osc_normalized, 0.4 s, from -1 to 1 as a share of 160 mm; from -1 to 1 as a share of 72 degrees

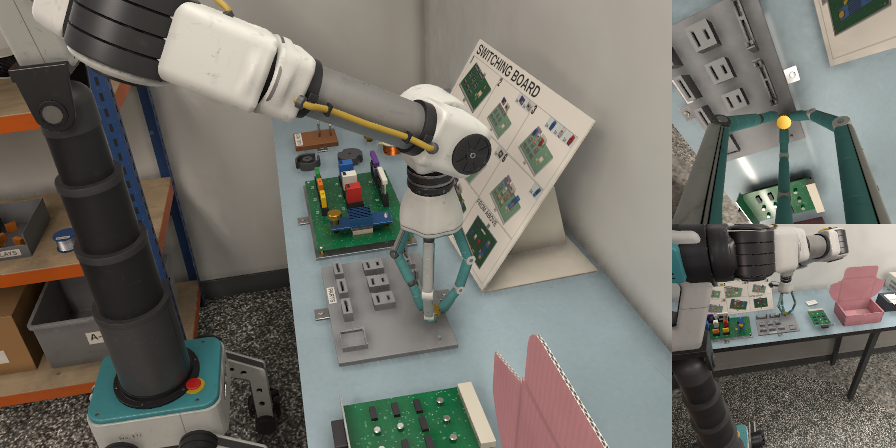R 554 -405 19, 0 0 -100, 66 -75 0, 20, tips 0 -16 199, 13 8 199, -15 9 199. Base. Camera 388 -1090 616, 5 84 -53, 99 -12 -9

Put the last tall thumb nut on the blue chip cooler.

[-0.004, 0.079, 0.229, 0.002, 0.000, 0.073, 0.95, 0.000, 0.000, 0.000, 0.000, 0.000, 0.000, 0.000, 0.000, 0.000, 0.000, 0.000, 0.000]
